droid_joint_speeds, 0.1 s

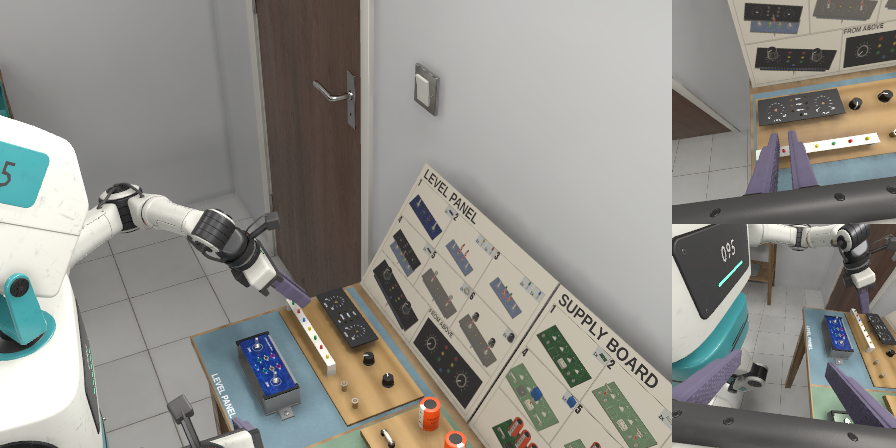R joints 31 49 6 139 -60 95 -18, 264 -126 179, -4 79 -61, 100 4 0, 128. L joints 72 53 -64 121 -127 92 65, 535 234 76, 59 5 -81, 8 -100 0, 14. Torso joints 253. Camera 242 -866 1056, 26 77 -58, 94 -33 -2

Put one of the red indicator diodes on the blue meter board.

[0.00, 0.00, 0.00, 0.00, 0.00, 0.00, 0.00, 0.00, -0.01, 0.02, 0.00, 0.01, 0.00, 0.00, 0.00, 0.91, 0.000]
